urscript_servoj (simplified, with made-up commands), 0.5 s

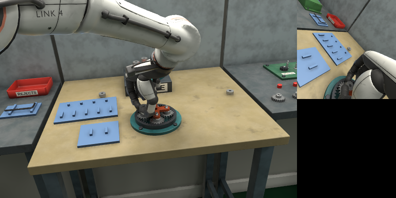R joints 40 22 92 25 71 -111, 604 -264 888, 5 3 -100, 86 51 5, 1, tips 28 49 153, 26 81 155, 9 62 95, -14 58 85, -30 58 76. Torso joints 363. Base. Camera -70 -292 1289, 88 1 -47, -2 -100 -6
servoj([0.6965, 0.3765, 1.6015, 0.4376, 1.2348, -1.9361])
rq_move(253)
set_thumb([0.028, 0.049, 0.153])
set_index([0.026, 0.081, 0.155])
set_middle([0.009, 0.062, 0.095])
set_ring([-0.014, 0.058, 0.085])
set_little([-0.030, 0.058, 0.076])
set_torso([0.363])
set_base([0.000, 0.000, 0.0000])

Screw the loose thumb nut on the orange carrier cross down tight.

servoj([0.6992, 0.3855, 1.5876, 0.4296, 1.2469, -1.9396])
rq_move(255)
set_thumb([0.028, 0.073, 0.141])
set_index([0.030, 0.060, 0.142])
set_middle([0.009, 0.063, 0.090])
set_ring([-0.014, 0.059, 0.080])
set_little([-0.030, 0.059, 0.072])
